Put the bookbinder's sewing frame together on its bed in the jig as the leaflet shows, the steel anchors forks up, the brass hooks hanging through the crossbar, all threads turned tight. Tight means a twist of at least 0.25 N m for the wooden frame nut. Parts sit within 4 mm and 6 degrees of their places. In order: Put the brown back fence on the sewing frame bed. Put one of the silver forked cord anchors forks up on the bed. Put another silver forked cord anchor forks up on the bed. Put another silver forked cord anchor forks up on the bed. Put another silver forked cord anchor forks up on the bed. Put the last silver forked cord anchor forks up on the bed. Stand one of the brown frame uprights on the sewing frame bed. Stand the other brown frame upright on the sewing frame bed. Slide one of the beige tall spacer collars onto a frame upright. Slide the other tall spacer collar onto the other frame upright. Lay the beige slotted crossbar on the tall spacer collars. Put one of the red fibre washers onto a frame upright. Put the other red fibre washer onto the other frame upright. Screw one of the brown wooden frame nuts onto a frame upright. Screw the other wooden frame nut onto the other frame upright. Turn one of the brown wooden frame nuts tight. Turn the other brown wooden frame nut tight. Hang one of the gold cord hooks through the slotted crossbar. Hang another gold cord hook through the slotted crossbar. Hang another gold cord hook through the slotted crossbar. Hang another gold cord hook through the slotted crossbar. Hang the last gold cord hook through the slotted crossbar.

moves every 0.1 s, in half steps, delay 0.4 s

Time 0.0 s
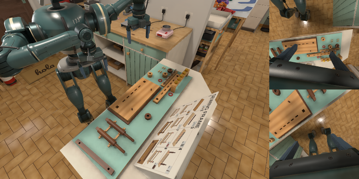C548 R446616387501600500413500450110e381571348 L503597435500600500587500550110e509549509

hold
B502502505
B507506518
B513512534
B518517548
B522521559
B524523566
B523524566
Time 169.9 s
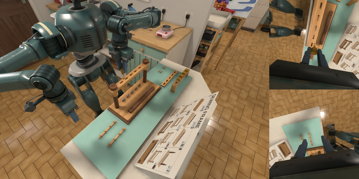C548 R433620322501600499422501563048e359578330 L480607378500600500577500437022e522568439

hold
L500506503
L500512503
L500516503
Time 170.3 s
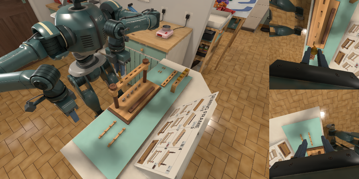C548 R433620322501600499422501563048e359578330 L478611377500600500577500437022e521569438

L500520500
L502530499e503512500
L500540500e504516502
L500538500e503518500
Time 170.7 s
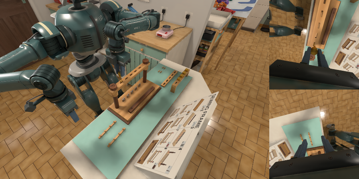C548 R433620322501600499422501563048e359578330 L478612378500600500577500436022e521570438

L500532500e503512503
Re500500500 L500524500e503510503
L500518500
L500514500
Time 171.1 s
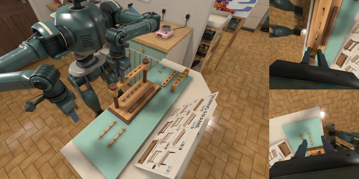C548 R433620322501600499422501563048e359578330 L478620378500600500577500437022e522573438

L500514500
hold
hold
L500502500500500500513
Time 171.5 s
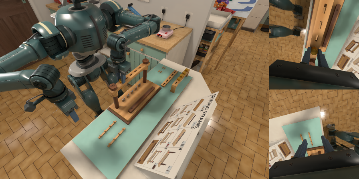C548 R433620322501600499422501563048e359578330 L478625378499600500577500437022e522576439

hold
hold
hold
L500498500
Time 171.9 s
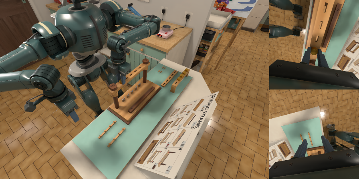C548 R433620322501600499422501563048e359578330 L478626378499600499577500437023e522577439

L500486500
L503474500500500500504
L511464504
L526464510
L550482521
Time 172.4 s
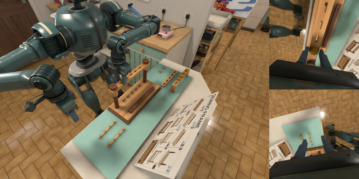C548 R433620322501600499422501563048e359578330 L478626378499600500577500437035e522577439

L575504529
L587516535
L591522537e540512565
L593526536e536512566
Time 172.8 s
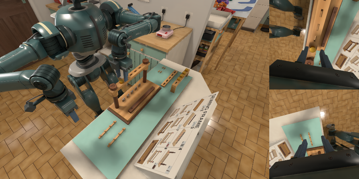C548 R433620322501600499422501563048e359578330 L481619379500600499577500437039e524573440

L594528537e529512561
L594532537
L593532536
L590532535
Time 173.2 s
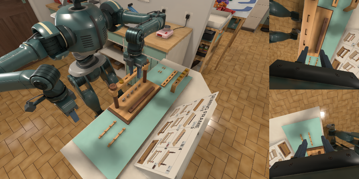C548 R433620322501600499422501563048e359578330 L499622386499600499577500437039e532576453

L590532535
L590532535
L593532536500500500500
L593534536e505508532
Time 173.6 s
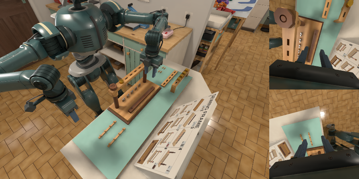C548 R433620322501600499422501563048e359578330 L520629394499600499577500437039e538579467

L592532534
L591532537
L589534537
L578534530
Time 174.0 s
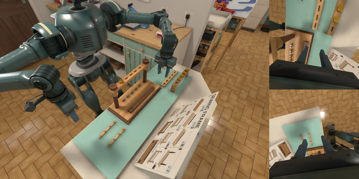C548 R433620322501600499422501563048e359578330 L541636402499600499577500436039e540583477

L564534525
L540534514
L514530504
L503518500
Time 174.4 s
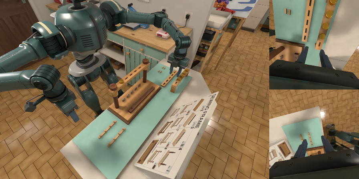C548 R433620322501600499422501563048e359578330 L561643409499600499577500436039e541586482

hold
hold
hold
L500512500
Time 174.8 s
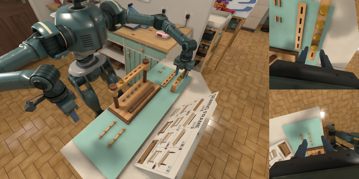C548 R433620322501600499422501563048e359578330 L571651413500600499577500436039e541589482

L500524500
L500526500
L502520499
L500514500
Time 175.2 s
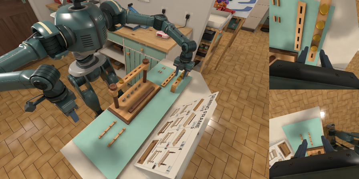C548 R433620322501600499422501563048e359578330 L571652413500600499577500436039e540589482

hold
hold
L500498500500500500460
hold
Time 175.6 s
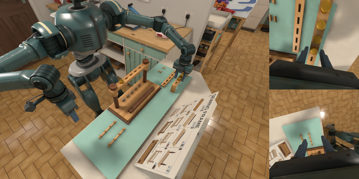C548 R433620322501600499422501563048e359578330 L571657413500600499577500437039e540592481

hold
hold
hold
hold
L500498500
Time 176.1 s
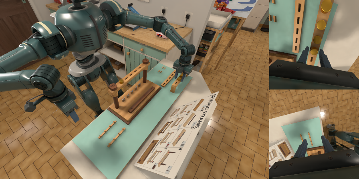C548 R433620322501600499422501563048e359578330 L571657413500600499577500437031e540592481

L500488500
L500472500e504480502
L500454500
L500442500
L500436500
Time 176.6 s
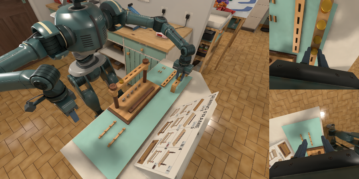C548 R433620322501600499422501563048e359578330 L571657413500600499577500436022e540592481

L497436500
L482440494
L463446489
L438454481
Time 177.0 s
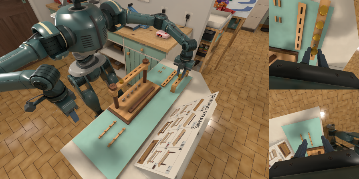C548 R433620322501600499422501563048e359578330 L571648413500600499577500436022e541587482

L419460473e501480494
L408464469e498482488
L405464468e497482484
L405464468
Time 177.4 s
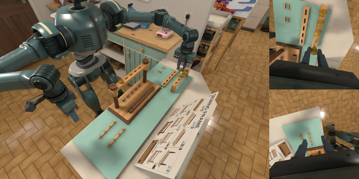C548 R433620322501600499422501563048e359578330 L566635412500600499577500436022e541582483

L405464468
L405464468
L405464468
L407466470e485474450
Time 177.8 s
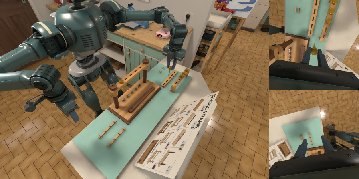C548 R433620322501600499422501563048e359578330 L547626405500600499577499437022e541578481

L407464467
L407466467
L404468467
L402474468
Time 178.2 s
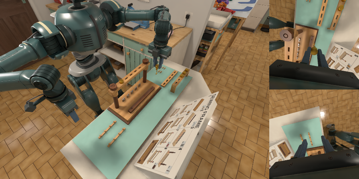C548 R433620322501600499422501563048e359577330 L526618399500600500577500437022e539575472

L405480468
L419486473
L437494479
L464510488
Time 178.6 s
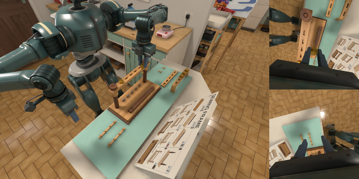C548 R433620322501600499422501563048e359578330 L504610392500600500577500437022e535569459

L485522494e497506493
L496518498e500500500
Le500500500
hold
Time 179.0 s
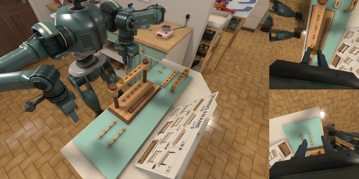C548 R433620322501600499422501563048e359578330 L486607386500600500577500437022e528567447

hold
L501508502
L501514502
L503518500
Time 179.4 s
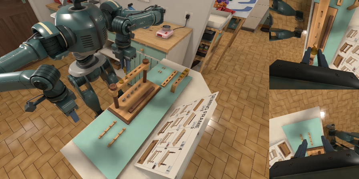C548 R433620322501600499422501563048e359578330 L484610385499600500577500437022e527567446

L503522500
L500532500
L500540500499500498500
L500540500
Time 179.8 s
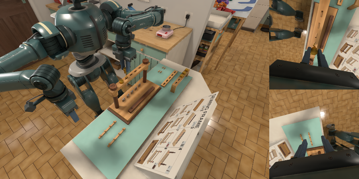C548 R433620322501600499422501563048e359578330 L484612385499600500577500436022e527568447

L500532500
L500522500
L500518500
L500514500
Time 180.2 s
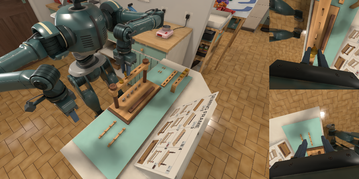C548 R433620322501600499422501563048e359578330 L485619385500600499577500436022e528572447

L500512500
hold
hold
L502504499500500500513
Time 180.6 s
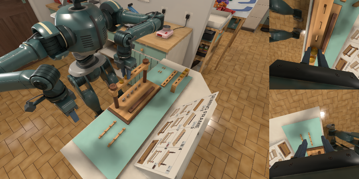C548 R433620322501600499422501563048e359578330 L484625385500600499577500436022e528575447

hold
hold
L498500501
L498498501
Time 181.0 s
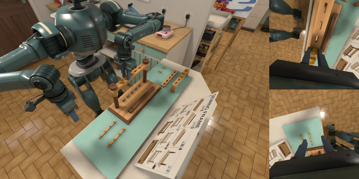C548 R433620322501600499422501563048e359578330 L484626385500600499577500436022e529576447

L500488500
L503474500500500500504
L511464504
L526462510e509476518
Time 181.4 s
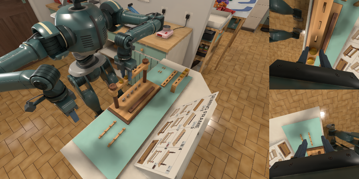C548 R433620322501600499422501563048e359578330 L485626385500600499577500436035e529576447

L552482520e523484541
L574504531e530506553
L587516535e532514562
L593520536
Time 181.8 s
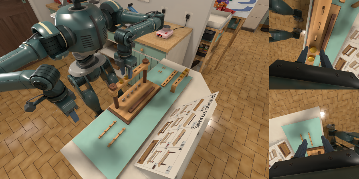C548 R433620322501600499422501563048e359578330 L486621386500600499577500436039e529574448

L594524537
L591528537
L593532536
L593532536
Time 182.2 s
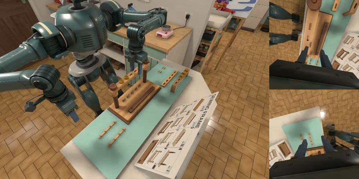C548 R433620322501600499422501563048e359578330 L500621391500600499577500436039e535573459

L591532537
L591532537
L590534535e504508537
L592532534
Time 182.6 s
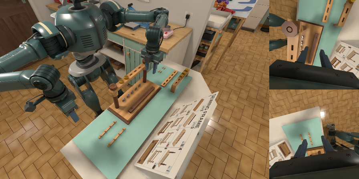C548 R433620322501600499422501563048e359578330 L522627399500600499577500436039e540578473

L593532536
L590532535
L591532537
L590534535500500500500
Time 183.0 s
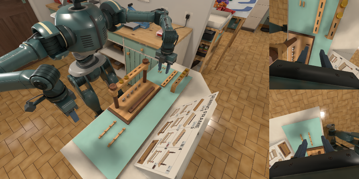C548 R433620322501600499422501563048e359578330 L542634407500600499577500436039e541581483

L578534530
L563534524
L537534514
L514530504e501504494
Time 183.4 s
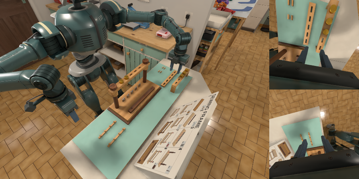C548 R433620322501600499422501563048e359578330 L563642415500600499577500436039e541584488

L503518500e500500497
hold
hold
hold
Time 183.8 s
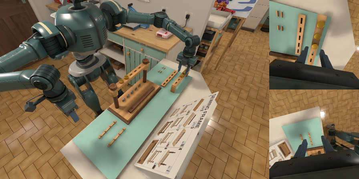C548 R433620322501600499422501563048e359578330 L576649421499600499577500436039e541588487

L500514500
L501526502
L500528500
L502522499
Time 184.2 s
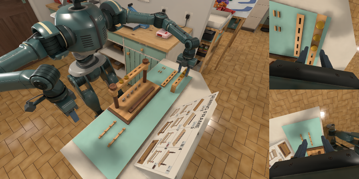C548 R433620322501600499422501563048e359578330 L577652421500600499577500436039e541588487

L500514500
L500504500
hold
L500498500502500499460
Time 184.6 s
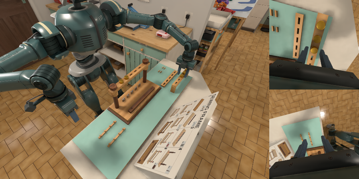C548 R433620322501600499422501563048e359578330 L577656421500600499577500436039e541590486

hold
hold
hold
hold
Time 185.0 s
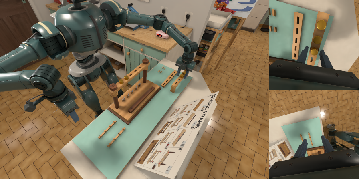C548 R433620322501600499422501563048e359578330 L577658421500600499577500436039e541591486

hold
L500498500
L500488500
L500474500
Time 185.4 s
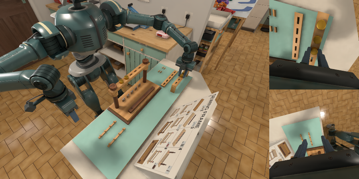C548 R433620322501600499422501563048e359578330 L577657421500600500577500436023e541590486

L500454500
L500440500
L500436500
L496436501
L483440495e501472507
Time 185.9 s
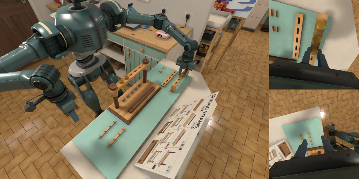C548 R433620322501600499422501563048e359578330 L577655421500600500577500436022e541589486

L464446488e501472507
L437454479e499476506
L416460472
L409464470
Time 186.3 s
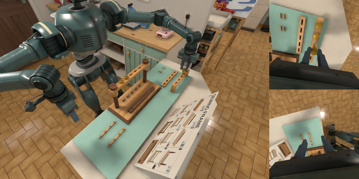C548 R433620322501600499422501563048e359578330 L577641421501600500577499436022e541584487

L408464469
L404464467
L405464468
L405464468
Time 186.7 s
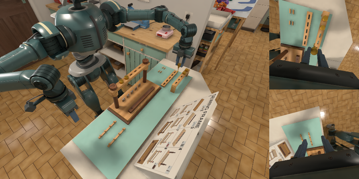C548 R433620322501600499422501563048e359578330 L564630416501600500577499436022e541579489

L405464468e495478465
L408464469e493476459
L405462468e490474452
L404466467e487476449
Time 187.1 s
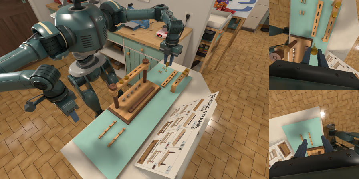C548 R433620322501600499422501563048e359578330 L543622410501600500577499436022e541576485

L404470467e483478444
L404474467e480480439
L408478469e475482438
L419486473e476482448
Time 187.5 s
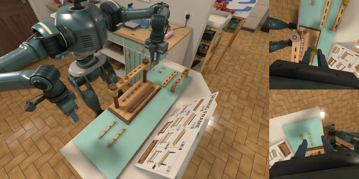C548 R433620322501600499422501563048e359578330 L522614403500600500577500436022e540571475

L437496479498500501500e480492459
L463510489e491502479
L485522494
L496518498
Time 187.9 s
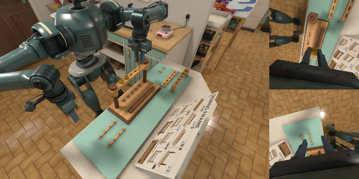C548 R433620322501600499422501563048e359578330 L500608396500600500577500436022e535566461

hold
hold
hold
hold
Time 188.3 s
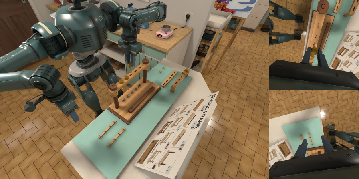C548 R433620322501600499422501563048e359578330 L491610393500600500577500437022e532566455

hold
L503500500
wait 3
L497506500
L496512501
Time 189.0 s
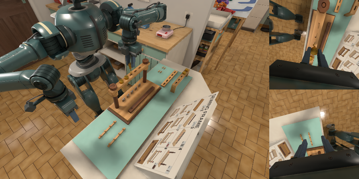C548 R433620322501600499422501563048e359578330 L491611393499600500577500436022e532566456

L496516501500498500500
L500520500
L500530500
L500540500
L500540500
